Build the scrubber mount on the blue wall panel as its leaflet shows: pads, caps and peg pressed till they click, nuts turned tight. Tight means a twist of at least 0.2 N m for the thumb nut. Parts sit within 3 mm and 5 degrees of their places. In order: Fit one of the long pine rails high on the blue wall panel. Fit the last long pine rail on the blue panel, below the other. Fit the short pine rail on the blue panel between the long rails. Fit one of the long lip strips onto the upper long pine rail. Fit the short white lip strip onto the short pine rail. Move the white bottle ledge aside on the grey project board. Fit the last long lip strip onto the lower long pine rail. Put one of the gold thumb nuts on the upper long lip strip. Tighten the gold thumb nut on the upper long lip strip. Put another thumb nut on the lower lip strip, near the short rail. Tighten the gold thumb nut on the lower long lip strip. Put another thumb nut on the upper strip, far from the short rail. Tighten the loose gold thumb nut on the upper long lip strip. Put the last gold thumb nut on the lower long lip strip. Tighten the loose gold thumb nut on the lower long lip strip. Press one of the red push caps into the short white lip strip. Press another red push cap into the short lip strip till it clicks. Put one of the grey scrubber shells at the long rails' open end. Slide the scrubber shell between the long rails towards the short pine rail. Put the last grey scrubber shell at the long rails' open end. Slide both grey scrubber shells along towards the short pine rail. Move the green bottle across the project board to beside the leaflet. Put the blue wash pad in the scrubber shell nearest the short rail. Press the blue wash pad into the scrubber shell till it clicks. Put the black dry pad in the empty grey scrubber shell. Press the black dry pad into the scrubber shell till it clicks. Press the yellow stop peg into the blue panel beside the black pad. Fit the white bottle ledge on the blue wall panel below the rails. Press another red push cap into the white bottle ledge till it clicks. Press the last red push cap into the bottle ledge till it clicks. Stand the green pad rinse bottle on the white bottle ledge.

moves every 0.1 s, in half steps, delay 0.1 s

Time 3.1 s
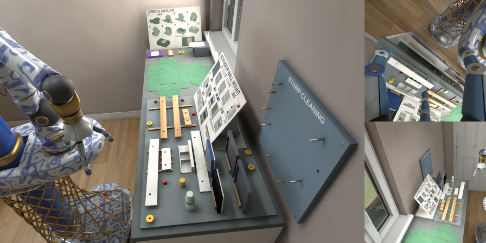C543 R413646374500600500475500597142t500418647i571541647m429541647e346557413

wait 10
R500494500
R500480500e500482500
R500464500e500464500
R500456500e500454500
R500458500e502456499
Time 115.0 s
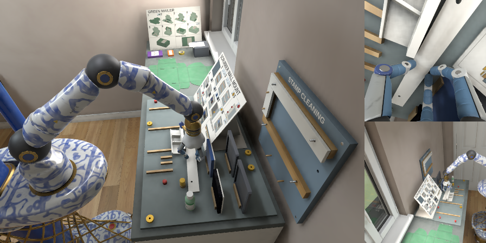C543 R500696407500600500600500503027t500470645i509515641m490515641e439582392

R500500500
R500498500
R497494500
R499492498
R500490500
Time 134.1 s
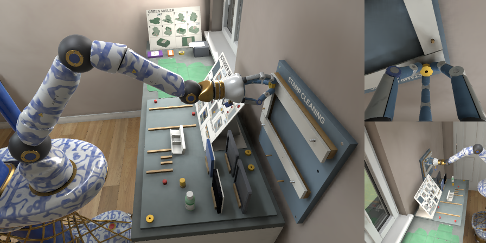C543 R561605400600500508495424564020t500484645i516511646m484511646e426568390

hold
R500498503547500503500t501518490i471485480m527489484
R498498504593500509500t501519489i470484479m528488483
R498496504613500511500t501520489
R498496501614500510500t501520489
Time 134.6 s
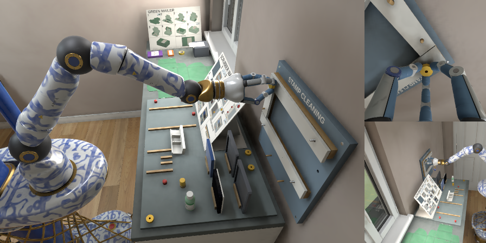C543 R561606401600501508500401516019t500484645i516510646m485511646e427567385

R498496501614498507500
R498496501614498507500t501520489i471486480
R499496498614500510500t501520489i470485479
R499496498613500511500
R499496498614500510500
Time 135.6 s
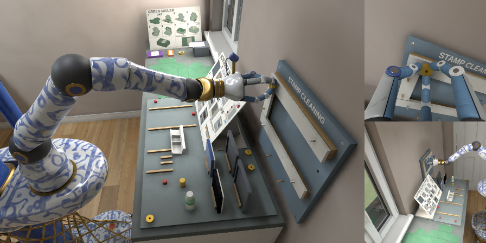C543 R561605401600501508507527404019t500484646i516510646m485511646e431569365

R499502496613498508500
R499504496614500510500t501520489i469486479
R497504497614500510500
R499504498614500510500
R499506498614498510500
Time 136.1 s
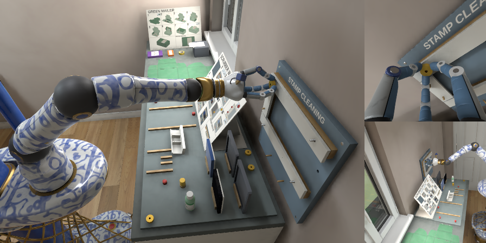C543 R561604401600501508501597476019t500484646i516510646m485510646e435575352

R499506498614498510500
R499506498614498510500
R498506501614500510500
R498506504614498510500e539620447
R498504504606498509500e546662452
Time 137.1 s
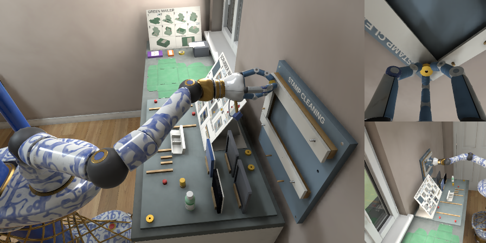C543 R561605400600501508492533594019t500485645i516511646m485510646e447613332

R498502504486500499500t500505498i491496497m508497497
R498502504453500497500t500499500i501500500m500501500
R498502504420500494500t500499500i501501500m500501500
R500502503400500492500t500499500i502501500m500502500
R500502503393500493500t500499499i502501499m499502499
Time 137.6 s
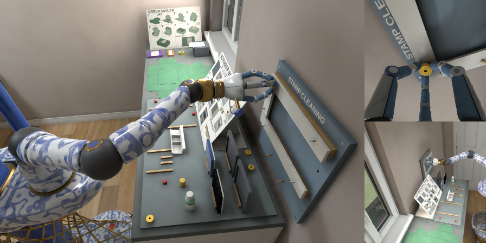C543 R561605401600500508494569572024t500481647i517511646m482511647e446606333

R498500501391500494500t500496499i504502500m496502500
R498498501390500492500t500495499i504501500
R500500500393500493500t500495500
R502500499393502493500t500498500
R500498500393502493500
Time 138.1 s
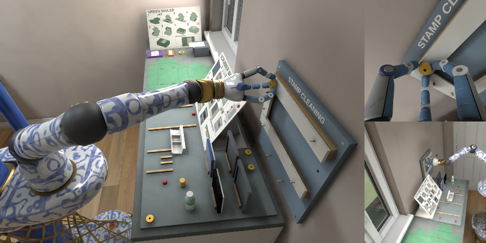C543 R561605401600500508501598481033t500475646i521513646m479513646e440586342

R498498501393500493500t500500501m499500500
R499498498393500493500
R499498498391500491500
R500500500391502491500
R500500500393502493500
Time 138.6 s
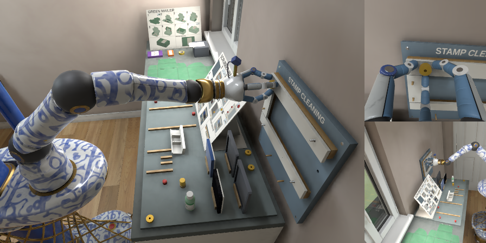C543 R561605401600500508508526404034t500475647i521513646m478513646e434572358

R500498500393502493500
R498498501393500493500
R498500501393500493500
R500502500393502493500
R500500500391502491500
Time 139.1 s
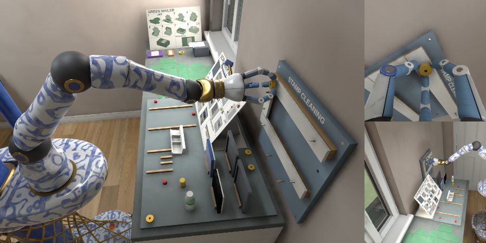C543 R561605401600501508507433426034t500475647i521513646m478513646e430567370

R500500500391500491500
R499498498391500491500
R499498498391502491500
R498500501391502491500
R500500503391500491500
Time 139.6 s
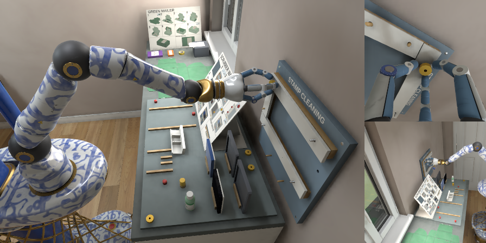C543 R561605401600500508500400507034t500475647i521513646m478513646e428566378

R500500500393500493500
R500500500391502491500
R500500500391502491500
R500500500391500491500
R499500498393500490500
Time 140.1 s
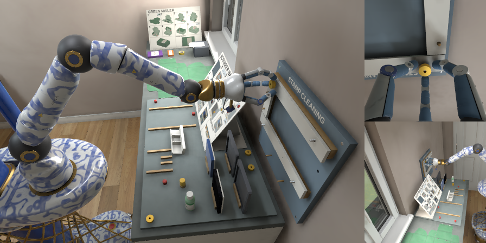C543 R561605401600501509493453588034t500475647i521513646m478513646e426567389

R500500500393502490500
R501500502391502491500
R500498500400502492500
R499500498438500494500
R500500500476500496500
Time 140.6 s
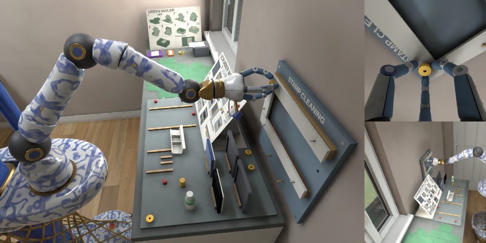C543 R561605401600501509492546588034t500475647i521513646m478513646e424571402

hold
hold
R499498498506502501500t500504499i498499500m502499500
R499498498508502501500t500506499i496498500m504498500
R500498500508500501500t500506500
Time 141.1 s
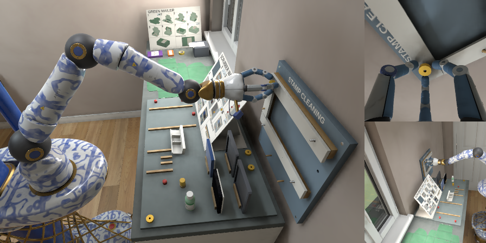C543 R561605401600500508493545589030t500478646i520512646m480512646e424571402

R500500500511500501500t500504500i496497500m504498500
R500500500542500504500t500499500i496497500m504497500
R500500500578500506500m504497500
R502500499597500508500i500501500m502499500
R502498499606498509500t500510496i489495494m510494494
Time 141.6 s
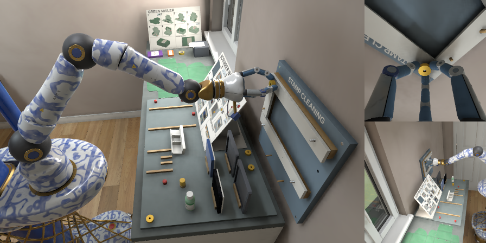C543 R561605401600500508492507599024t500479646i517509647m483510647e424570399

R500500497609498509500t500519492i479488487m520487487
R500500497609500509500t500525488i473484481m527482480
R499500498609500509500t500523488
R499500498609498509500e509494448
R497500497609498509500
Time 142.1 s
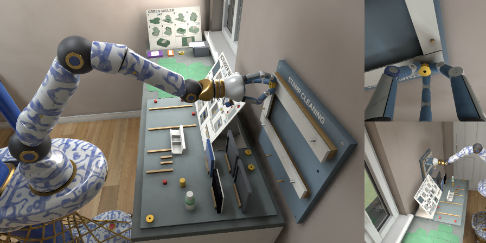C543 R561605401600500507496415552019t500482646i513510645m486511646e427567385

R497500497610498511500i476483482m525481481
R499500498609498509500
R499502498610498508500
R499502498609500509500
R499502498609500509500
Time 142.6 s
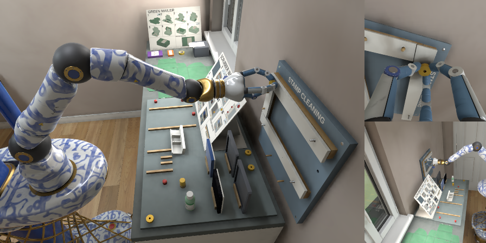C543 R561605401600500507504410456019t500482646i514509645m486511646e429567374

R499502498609498509500
R499502498609498509500
R497502500609498509500
R497502500610500508500
R498502501610500508500
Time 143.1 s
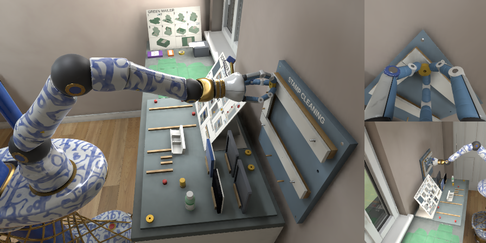C543 R561605401600501508508480402019t500482646i514509645m487511646e431569365

R498502501609500509500e516524448
R498500501609498509500
R498500501609498509500
R498500501607500507500
R498500501609500509500m523481481
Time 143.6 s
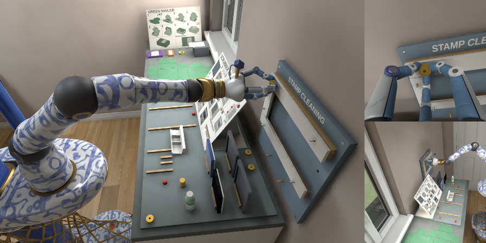C543 R561605401600501508505572431019t500482646i514509645m487511646e435575352

R498500501607500507500
R498500501609500506500
R498498501610500508500
R497498500609498509500
R497498500607498507500
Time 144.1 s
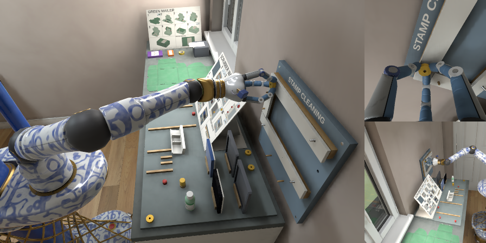C543 R561605401600501508497597523019t500482646i514509645m487511646e441589340

R497498500607500507500
R497498500607500507500
R497498500602500507500
R499498498563500505500t500523487m523480482
R499498498524500501500
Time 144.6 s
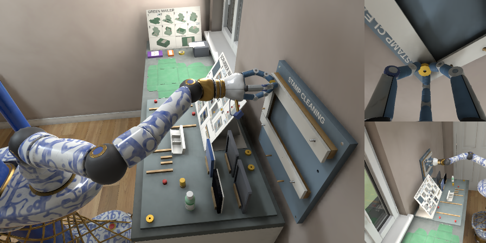C543 R561605401600501508492538592019t500482646i514509645m486511646e447610333

hold
hold
R496498498496500498500t500517491i481487488m518486488
R497498500486500499500t500506498i493495497m506494497
R497498500452500495500t500499500i501500500m499500500
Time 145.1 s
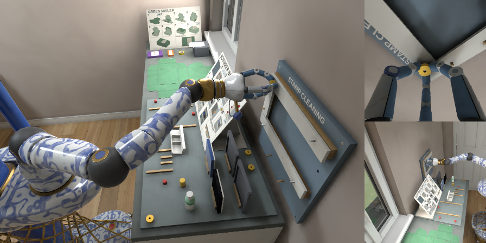C543 R561605401600501508492536593020t500482646i514510646m486511646e447612333

R497498500417500493500t500499500i501500500
R499498498397500492500t500498499i501500499m499501499
R499500498391500491500t500498499i502500499m499501499
R500500500390500492500t500496500i503499499m497502500
R500500500391500494500m497502500
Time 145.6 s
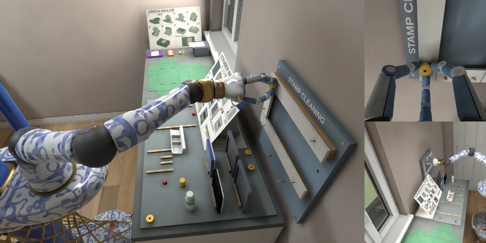C543 R561605401600500508497592540026t500478646i516512646m483512646e444597336

R500498500393502493500t500499500i502501500
R499500498393502493500i502501500m498501500
R499500498393500493500t500499501i502501501m498500501
R500498500390500492500t500499501i502500501m498499501
R500498500390502492500i502500501
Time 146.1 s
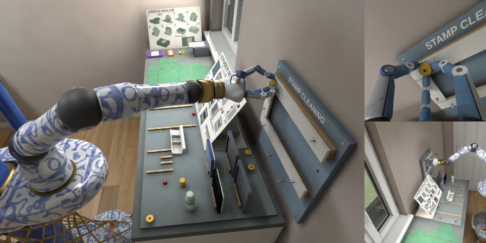C543 R561605401600500509505576436032t500476647i520512646m479513647e436577350

R498498501393502493500m499499500
R498500501393502493500
R499500498391500491500
R500500500393500493500
R500500500393502493500
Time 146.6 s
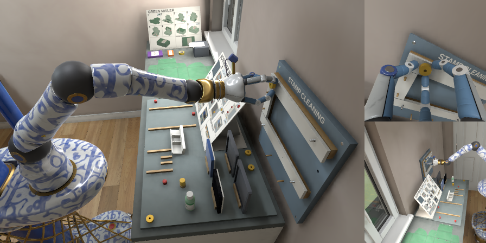C543 R561605401600500508508496400033t500475647i521512646m479512647e433571361

R500498500393502493500
R500500500391500491500
R499500498391500491500
R498500501391502491500
R498498501391502491500
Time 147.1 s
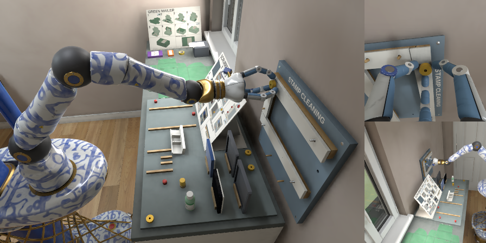C543 R561605401600500508504414450033t500475647i521512646m479512647e430567372

R500500500393502493500
R500500500393502493500
R500500500391500491500
R500500500391500491500
R500500500391502491500
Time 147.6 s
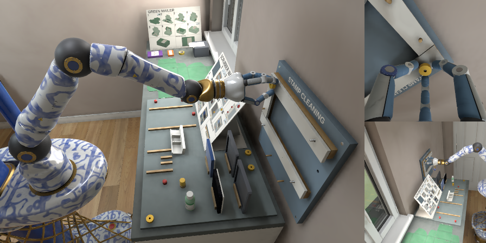C543 R561605401600500509496411545033t500475647i521512646m479512647e427566383

R500500500391502491500
R498500501391502491500
R499500498391500491500
R500500500391500491500
R500500500393502490500e493514542
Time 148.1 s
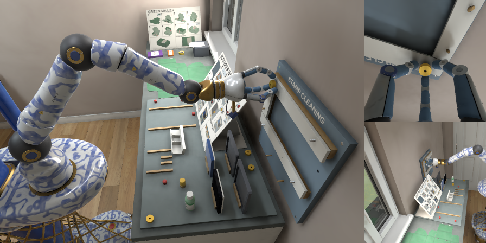C543 R561605401600501509491501600033t500475647i521512646m479512647e425569396

R500498500401502491500
R500500500438502494500
R500498500477500498500
hold
R500500497500500500500
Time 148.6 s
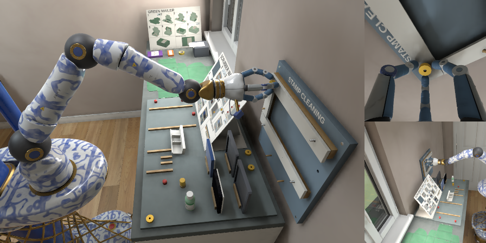C543 R561605401600500509492547588033t500475647i521512646m479512647e424571401

R500500500
Rt500503500i498499500m502499500
R500500500503500500500t500505500i496498500m504497500
R500500500507500502500t500505500
R500500500508500501500t500505500i496498500m504497500
R499500498514500501500t500501500i496498500m505498500
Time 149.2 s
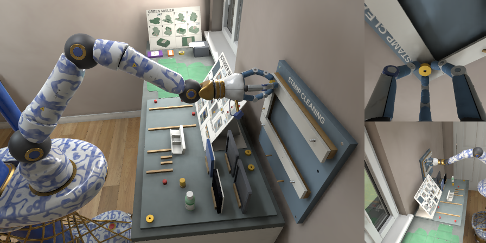C543 R561605401600501508492546589026t500479647i518511646m481510647e424571401

R500502500544500503500i496498500m501500500
R500502500576500507500t500503499i499499500m502499499
R502500499596500509500t500513495i489494494m512492493
R500498500606500509500t500520490i480489487m523485485
R500498500609500509500t500524486i472485480m529481478
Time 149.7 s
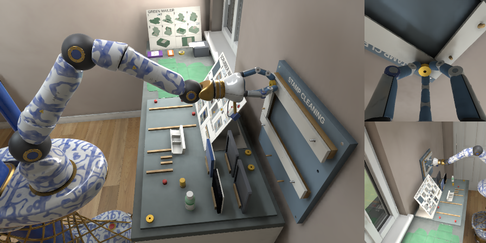C543 R561605401600501508492488599021t500483647i516508646m483511647e426568393

R499498498609500509500t500522487i473487481m528481479
R497498500609500509500
R497498500609498509500t500521488m527480480
R499498498609498509500i473489482
R497498497609500509500
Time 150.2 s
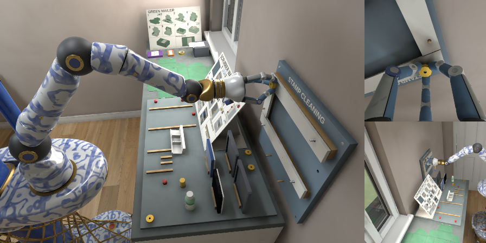C543 R561605401600501508497409542019t500484646i515507645m484511646e428567382

R497498497609500509500
R497498497607500507500
R497500497607498507500i472489482m527479479
R497500497609498509500
R499500496609500509500
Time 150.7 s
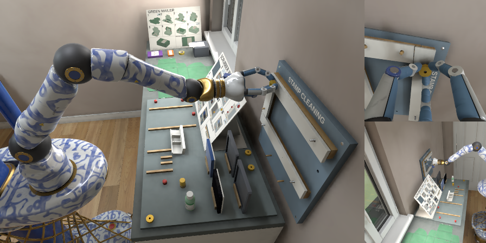C543 R561605401600500508505416446019t500484646i515507645m484511646e430567372

R497502497609500509500
R497502497609500509500i472490482m526479480
R497504497609498509500e514518447
R497504497609498509500
R497504497609500509500
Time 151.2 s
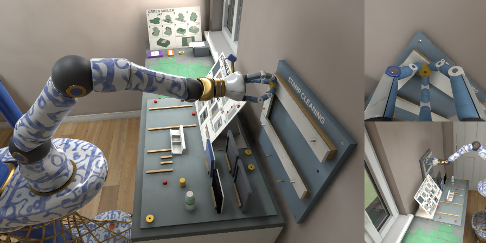C543 R561605401600501508508490401019t500484646i514508645m483510646e432570363

R499506498609500509500
R497506500607500507500
R497506500609498509500
R498506501609498509500
R497504503609498509500
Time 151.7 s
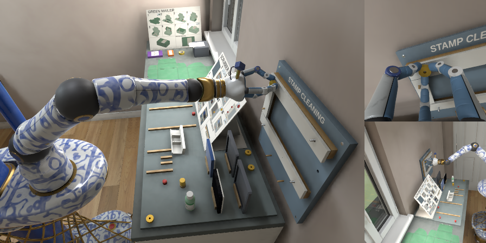C543 R562604400600501508504579438019t500483646i513508645m483509646e436577350

R497504503607500507500m528481480
R498504504609500509500
R497502505609498509500e527578454
R497502505607498507500
R497500505607500507500
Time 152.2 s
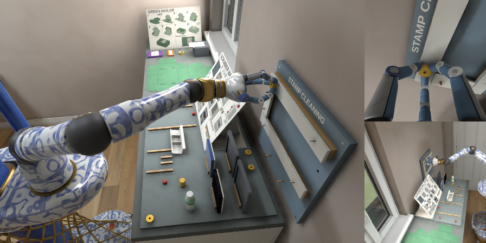C543 R562605400600502508495590542019t500484646i513509645m482509646e444597336

R497498505609500506500i474489483
R498498504602500507500
R497498503565500503500m529482479
hold
Rt499518490i476490485m526483482
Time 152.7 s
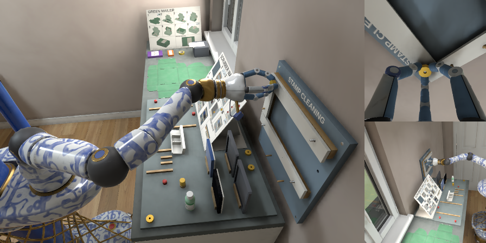C543 R562605401600502508492535593019t500484646i513509645m483509646e448613333

Rt499515493i480493489m522485486
Rt499512494i483494491m519487489
R497496503497500500500t500504498i494498497m507496497
R497496503489500499500t500500499i500500499m500501500
R497496503455500496500t500499500i501500500m499501500
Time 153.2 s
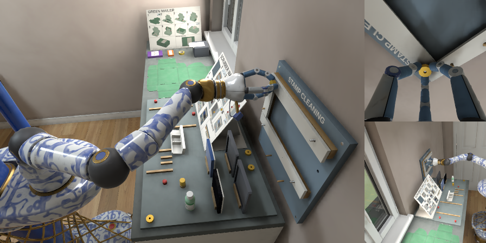C543 R561605401600501508492537593022t500482646i515510646m482510647e448613333

R498498501418500492500t500499500i500501500m498501500
R498500501398500493500t500499500i500501500m498501500
R500502500393500493500t500496499i503501499m496502500
R500500500393500493500t500495500i505501500m497502500
R499500498391500494500t500495500i506501500
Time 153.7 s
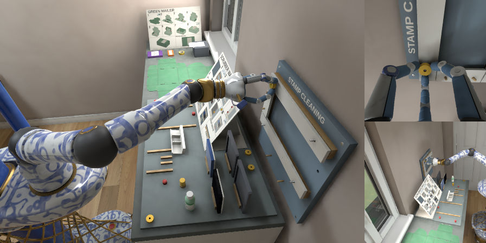C543 R561605401600500508497595530030t500477646i518512646m479512647e443594337

R499500498393502493500t500498501i503501501
R499500498391500491500
R500498500393500493500
R500498500393502493500
R500498500393502493500
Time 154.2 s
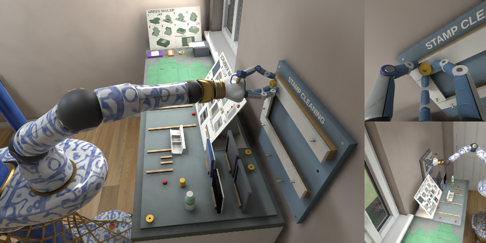C543 R561605401600500509505583444034t500475647i522513647m478512647e438580347

R500500500393502493500
R499500498390500492500
R498500501391500491500
R500500500393502493500
R500498500393502493500
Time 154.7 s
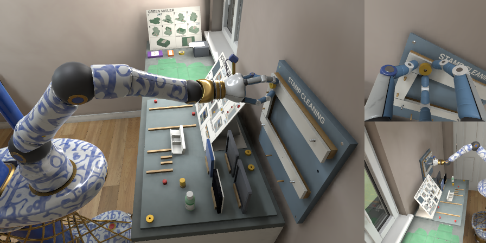C543 R561605401600500508508497400034t500475647i522513647m478512647e433571360

R498498501393500493500
R497500500391500491500
R500500500391502491500
R500500500391502491500
R500498500391500491500
